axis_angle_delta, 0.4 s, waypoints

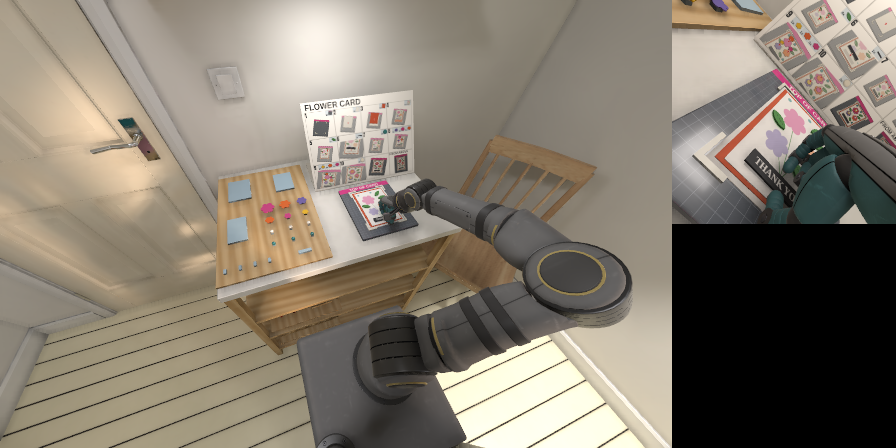R 434 -174 19, -2 0 -100, 100 -1 -2, 13, tips 14 22 90, 14 57 91, 6 36 62. Base. Head -18 50. Camera 12 134 578, 61 -20 -77, -31 -95 0

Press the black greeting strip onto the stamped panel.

position: -1.3 0.0 -0.6; rotation: -0.01 1.00 0.01 3.6; thumb: 0.0 -0.1 0.0; index: 0.0 0.0 0.1; middle: 0.0 0.1 -0.1
base: 0.0 0.0 0.0
head: 0.1 0.0
